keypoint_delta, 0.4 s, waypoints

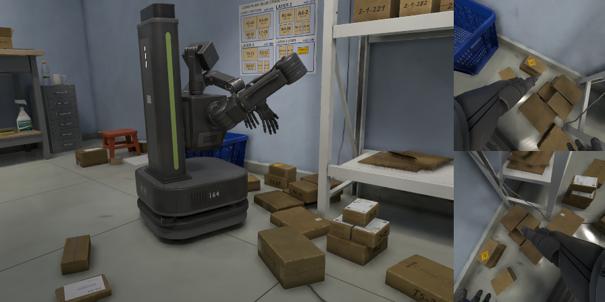R 182 230 1653, -7 62 78, 59 66 -47, 31, tips 58 74 73, 27 113 88, 5 122 93, -18 115 89, -39 96 78. L 154 230 1711, 56 62 -54, 1 -66 -75, 31, tips 58 -74 73, 28 -114 88, 5 -122 93, -18 -115 89, -40 -96 78. Base. Camera 673, -1 22 97, 100 3 0

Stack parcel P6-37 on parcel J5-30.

R666501459495497503501503499t500500500i500500500r499500500l500500500 L663501459502496498502503505t500500500i500500500m500500500r500500499l500500500 B500500500
